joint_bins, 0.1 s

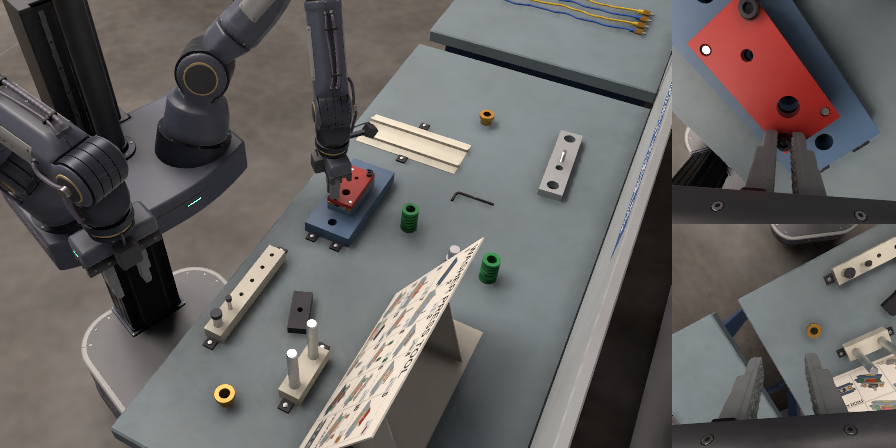R joints -16 19 -5 89 -18 77 17, 459 -196 349, 0 0 -100, 2 100 0, 35. L joints 46 29 21 129 -65 30 -81, 308 332 80, 0 0 -100, 93 -38 0, 11. Torso joints 584. Base. Camera 1139 -385 1165, -51 44 -74, 66 75 0

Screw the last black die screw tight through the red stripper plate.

128 128 128 128 128 128 128 82 132 129 133 128 126 130 94 52 128 128 128 128
